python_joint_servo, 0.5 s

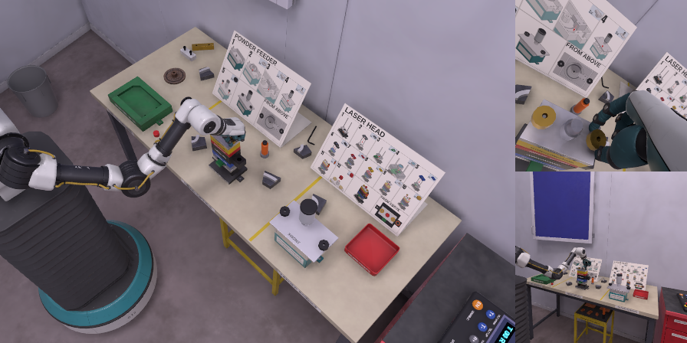R joints 49 23 81 18 -93 2, 613 -401 226, 0 0 -100, 99 -13 0, 3, tips 4 35 125, 27 62 126, 7 44 70, -10 42 62, -21 41 55. Torso joints 390. Base. Camera 11 -1171 1503, 38 40 -84, 73 -69 0
arm.servo_j([0.856, 0.394, 1.412, 0.311, -1.614, 0.037])
arm.gripper.move(0.003)
arm.move_thumb(0.004, 0.035, 0.125)
arm.move_index(0.027, 0.062, 0.126)
arm.move_middle(0.007, 0.044, 0.070)
arm.move_ring(-0.010, 0.042, 0.062)
arm.move_little(-0.021, 0.041, 0.055)
torso.move(0.390)
base.move(0.000, 0.000, 0.000)

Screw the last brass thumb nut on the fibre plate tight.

arm.servo_j([0.855, 0.394, 1.413, 0.310, -1.616, 0.037])
arm.gripper.move(0.000)
arm.move_thumb(0.018, 0.043, 0.122)
arm.move_index(0.017, 0.052, 0.122)
